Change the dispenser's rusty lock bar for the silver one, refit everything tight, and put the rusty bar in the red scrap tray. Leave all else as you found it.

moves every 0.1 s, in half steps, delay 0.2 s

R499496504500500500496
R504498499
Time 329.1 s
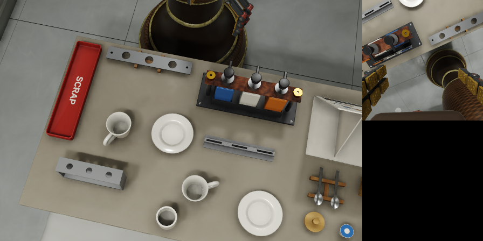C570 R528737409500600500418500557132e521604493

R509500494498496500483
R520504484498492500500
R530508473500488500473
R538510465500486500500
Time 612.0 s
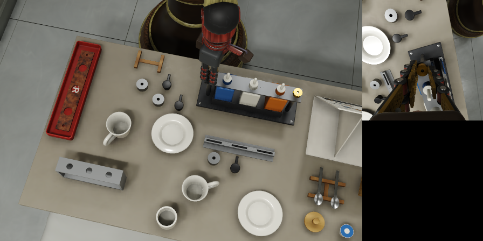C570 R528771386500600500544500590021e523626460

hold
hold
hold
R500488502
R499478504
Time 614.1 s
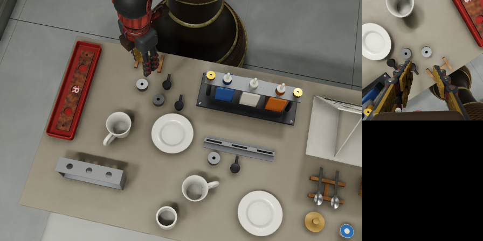C570 R480769393501600499427501568042e500625464

R501574504500450502500
R502558502500466502500
R500538502498484500500
R501522504498494500500
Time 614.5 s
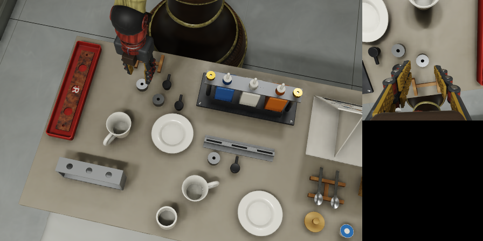C570 R478785393500600501404500529047e497634456

R499508504
hold
hold
R500506502
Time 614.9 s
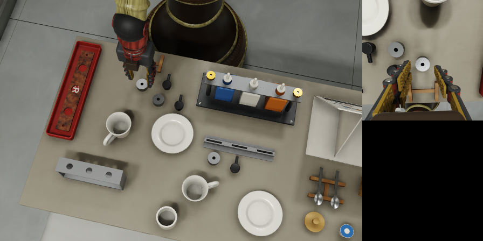C570 R478792393500600500402500521047e496638453

R500516500
R500530500
R498536500
R500534502
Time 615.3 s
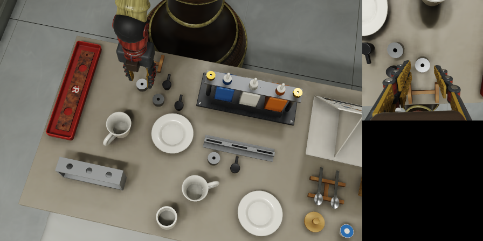C570 R478793393500600500402500521047e495639452

R500522502
R501510504
hold
hold
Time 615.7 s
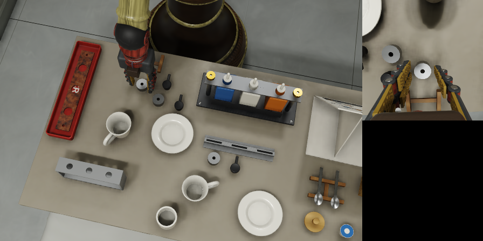C570 R477801393500600500402500521047e494644449

R500496502500500500481
hold
hold
hold
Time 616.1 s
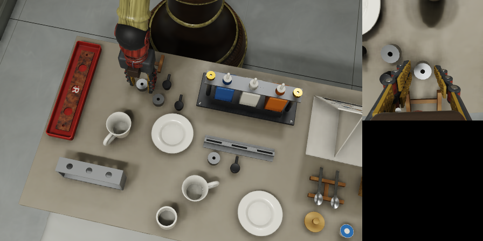C570 R478801393500600500402500521047e494644449

hold
hold
hold
hold
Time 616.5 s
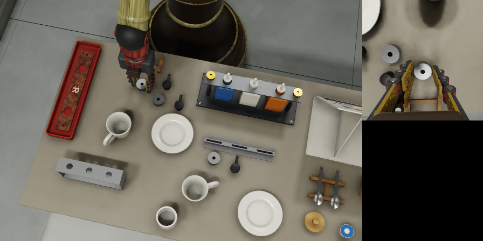C570 R478801393500600500402500521035e494644449

R500496502500500500494
hold
hold
hold
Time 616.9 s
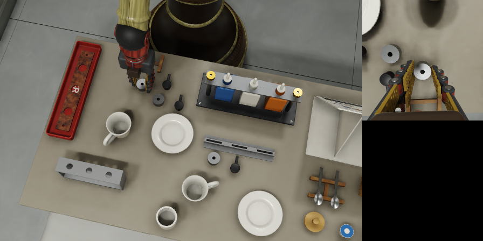C570 R478801393500600500402500521034e494644449

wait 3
R499488504
R499478504
R500460502498490500500
R499446504500476500500
R500424502500456500500
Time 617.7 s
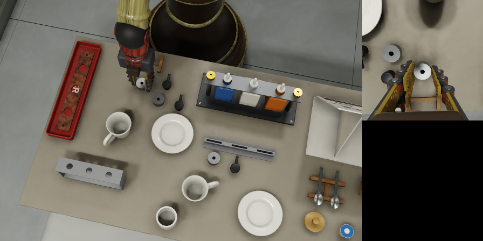C570 R478797393500600500402500519034e495641451

R500408502500440500500
R502390502500424500500
R506382501502414500500
R521388498502408500500
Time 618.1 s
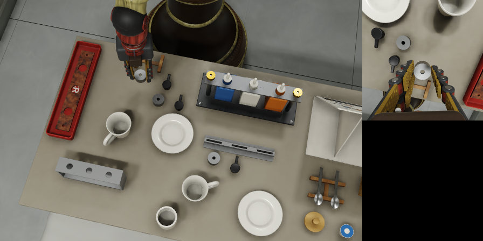C570 R478783393500600499401500486034e497634457

R540404494502406500500
R565426491502404500500
R584446486500404500500
R603468484500406500500
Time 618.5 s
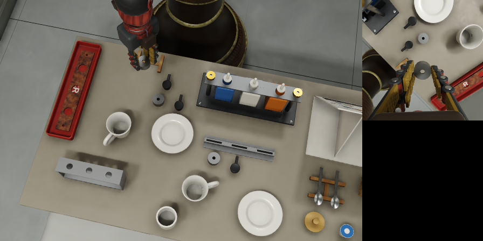C570 R483762392500600499430499428034e502622467

R614482482500410498500
R618492481500412498500
R620494481500414498500
R620494481500414498500
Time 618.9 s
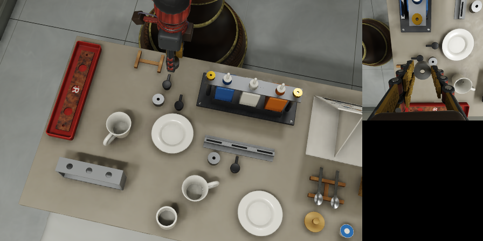C570 R505756388499600500490500401034e512619469

R620494481498414498500
R620494481498414498500
R620494481500414498500
R620494481500414498500
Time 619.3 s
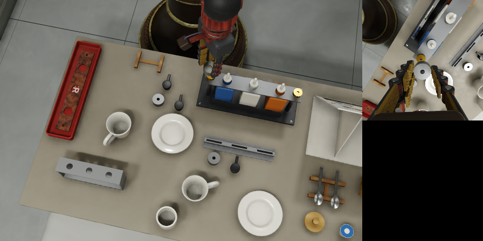C570 R533755383499600500557500418034e525621466

R618494481498414498500
R614494482498416498500
R608494483498422498500
R593496486500434498500
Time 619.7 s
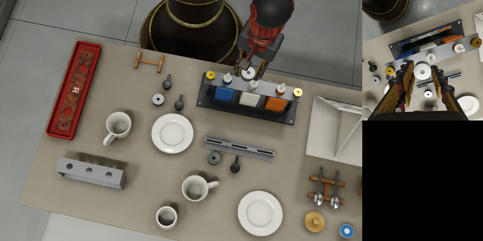C570 R555755379499600500591501459034e533623463

R574496488500446498500
R552498494500462498500
R535500497498474498500
R516506499498486498500
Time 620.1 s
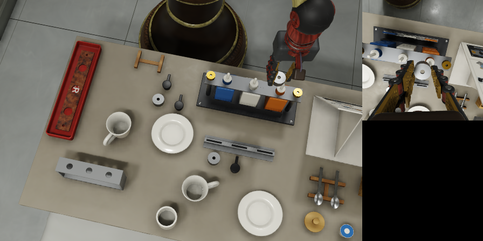C570 R573755376499600500600501503034e542627459

R506508501
R500508502
hold
hold
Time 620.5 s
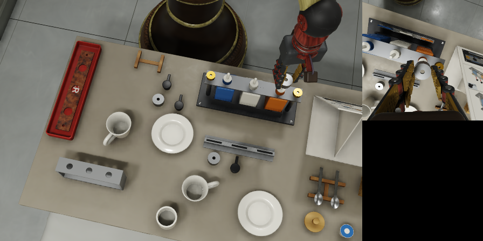C570 R576757375500600500599500512034e545629458

hold
R501498506
R501502506
R499506504
R500508502
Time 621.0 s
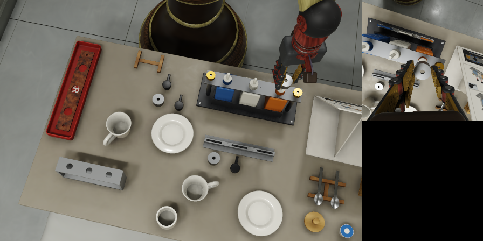C570 R576757376500600500599500511034e545629458

R500508502
R499508504
R499508504
R499508504
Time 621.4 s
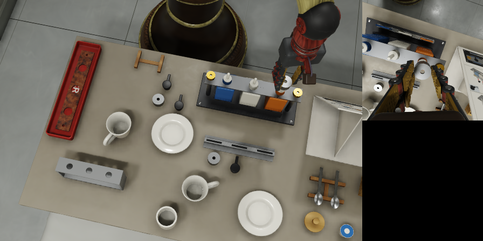C570 R576759376500600500599500511034e545630457

R500508502
R500508502
R499506504
R499506504
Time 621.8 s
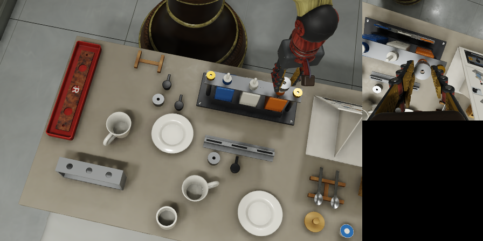C570 R576762376500600500599500511034e545631456

R499506504
R500508502
R500508502
R500508502
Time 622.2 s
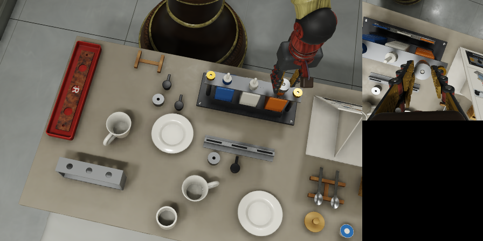C570 R576764376500600500599500511034e546632456

R499506504
R499506504
R499508504
R499508504
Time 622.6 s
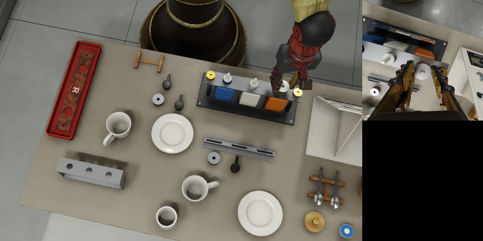C570 R576767376500600500599500511034e546633455

R500506502
R500502502
hold
hold
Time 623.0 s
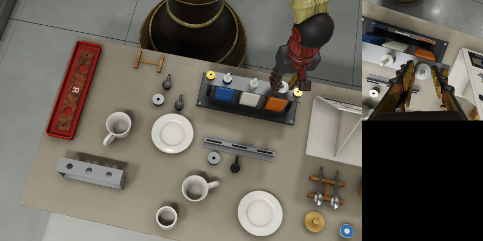C570 R576768376500600500599500511034e546634454

R500500502500532500500
R500498502500566500500
R500498502500596500500
R500498502498614500500
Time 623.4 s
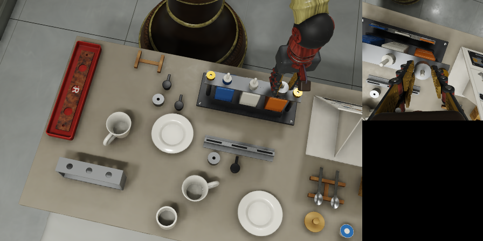C570 R576768376500600500600500504034e546635454

R500498502498622500500
R500498502500624500500
R498498502500624500500
R498498502500624500500
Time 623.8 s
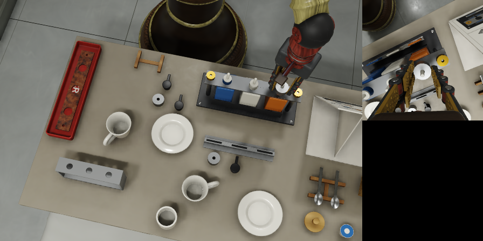C570 R577768376500600500575500434034e546634454

R498498502500624500500
R498498502500624500500
R497498504498622500500
R497498504498622500500
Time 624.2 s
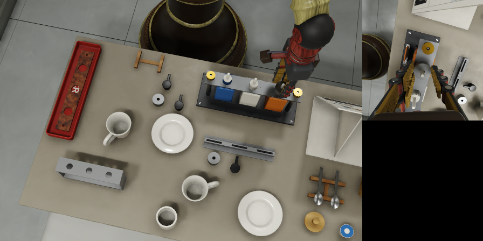C570 R577768375500600500496500400034e547635454

R497498504500624500500
R497498504500624500500
R497498504500624500500
R497498504500622500500
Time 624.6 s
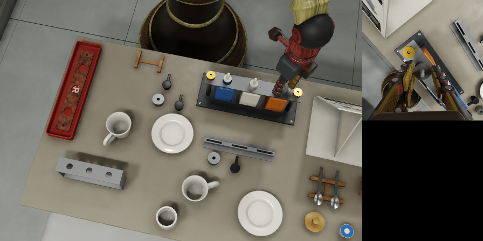C570 R576768375500600500420500440034e546635454

R499498504500622500500
R499498504498624500500
R499498504498624500500
R499498504500624500500
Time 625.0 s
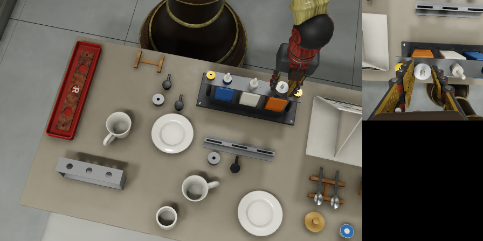C570 R576769375500600500406500534034e546635454

R499498504500622498500
R499498504498622498500
R499498504498624500500
R499498504500624500500
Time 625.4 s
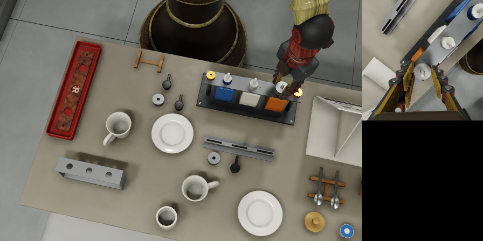C570 R576769375500600500457500590034e546635454

R499498504500624500500
R499498504498618500500
R500498502498596500500
R500498502500568500510
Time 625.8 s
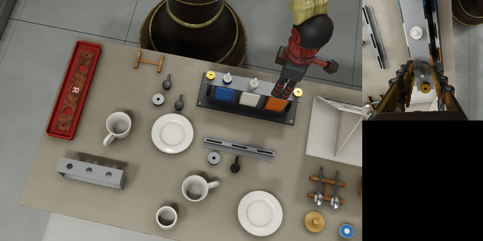C570 R576769376500600500542500591034e546635454

R500498502500536500509
hold
hold
hold
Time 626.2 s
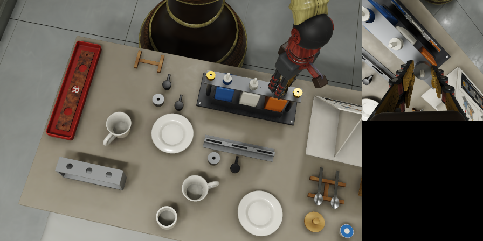C570 R576769376500600500582500557034e546635454

hold
hold
R499494504
R499494504500496500500
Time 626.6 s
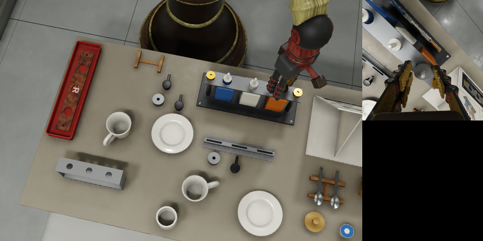C570 R576769376500600500582500557043e546635454

R500494502500470500500
R502494502500436500500
R500496502500406500500
R499496504500388500500
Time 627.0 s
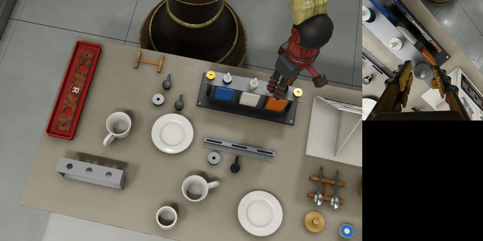C570 R576769376500600500577500564043e546635454

R499496504498378500500
R499494504498376500500
R497494504500376500500
R498496502500378502500
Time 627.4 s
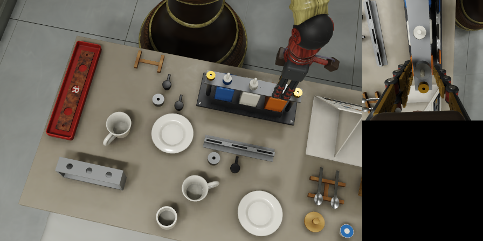C570 R576769376500600500501500600043e546634454

R500496502500378502500
R500496502500376500500
R500496502500376500500
R498496502500378500500
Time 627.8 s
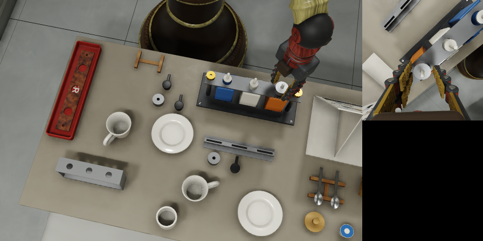C570 R576769376500600500431500573043e546635454

R499496504500378500500
R500496502500376500500
R500496502500376500500
R500496502500378502500
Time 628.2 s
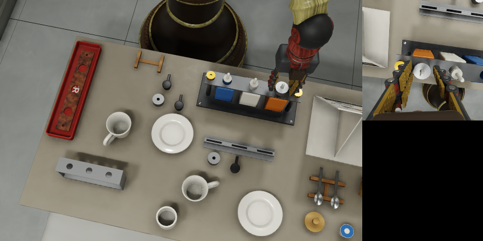C570 R576769375500600500400500493043e546635454

R500494502498378502500
R500494502500376500500
R499496504500376500500
R500498502500378500500
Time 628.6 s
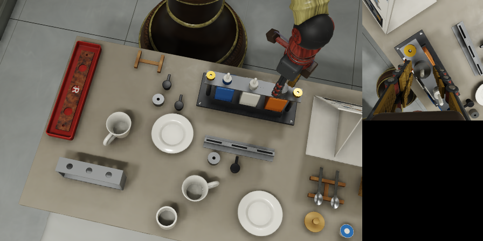C570 R576768375500600500442500418043e546635454

R501496504500378500500
R502494502500378500500
R501494504498376500500
R499496504498376500500
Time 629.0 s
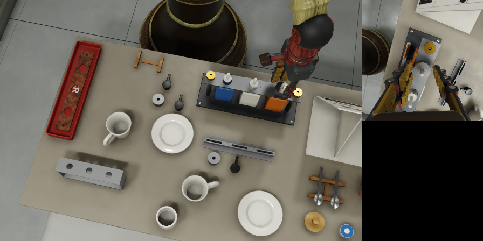C570 R576768375500600500537500407043e546635454

R499496504500376500500
R500496502500382500500
R500496502500404500500
R499496504500432500485
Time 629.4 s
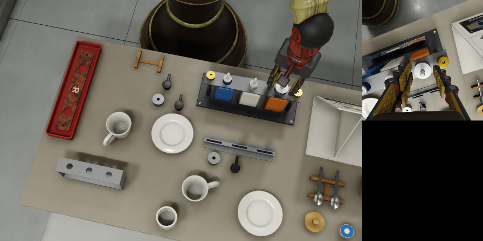C570 R576768375500600500595500470043e546635454

R499496504500464500500
Re506500489
hold
hold
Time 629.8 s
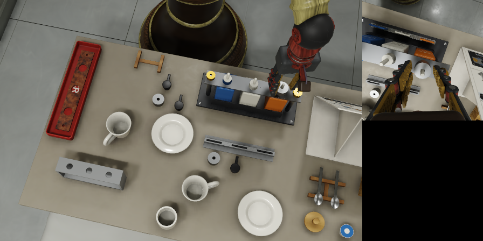C570 R576768375500600500599500511043e546635454

hold
hold
hold
hold
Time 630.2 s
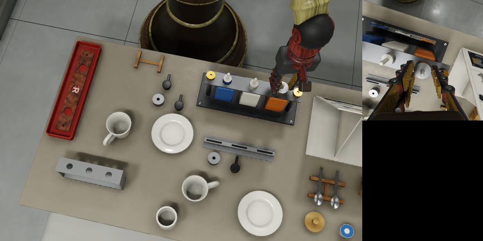C570 R576768375500600500599500512034e546634454

hold
hold
hold
R499494504498532500500
R499494504498566500500
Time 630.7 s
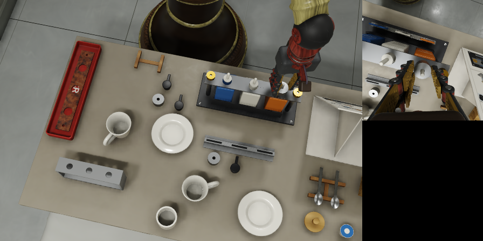C570 R576768375500600500599500512034e546634454

R500494502500596500500
R500496502500612500500
R498496502500622500500
R497496504500624500500
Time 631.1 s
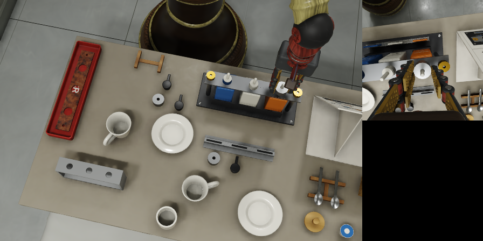C570 R576768375500600500588500452034e546634454

R497496504500624500500
R499496504500622500500
R499496504500622500500
R499496504500624500500
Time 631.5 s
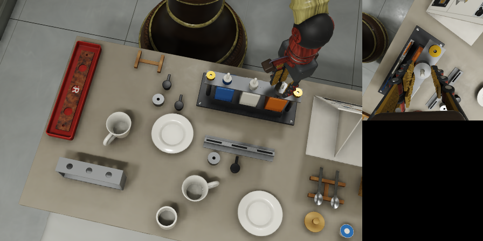C570 R576769375500600500529500404034e546634454

R499496504500624500500
R499496504500622498500
R499496504500622498500
R499496504500624500500
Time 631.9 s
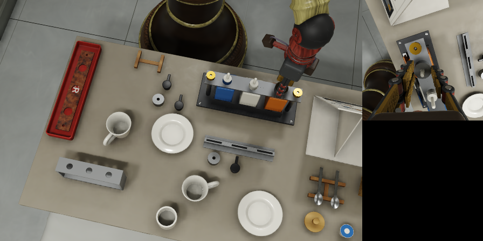C570 R576769375500600500444500417034e547634454

R499496504500624500500
R499496504500624500500
R499496504500624498500
R499496504500624498500
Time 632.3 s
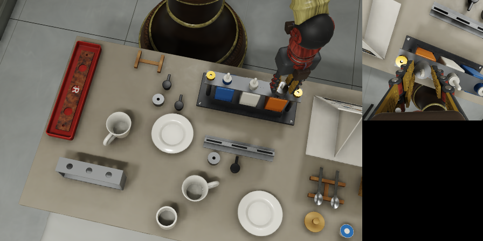C570 R576769376500600500400500491034e547634454

R499496504498622500500
R500496502498622500500
R500496502500624500500
R500496502500624498500
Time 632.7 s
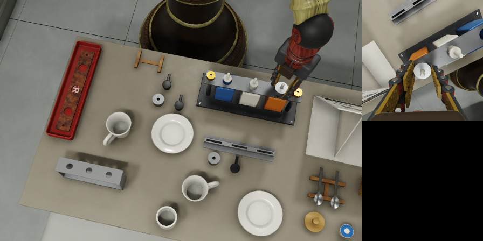C570 R576769376500600500429500571034e546634454

R499496504498624498500
R501496504498622500500
R502496502500622500500
R500496502500618500500
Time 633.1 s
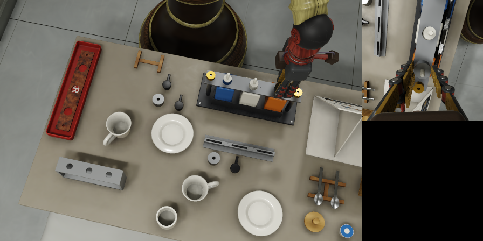C570 R576769376500600500511500599034e546634454

R500496502498598500500
R499494504498568500510
R499494504498536500509
hold
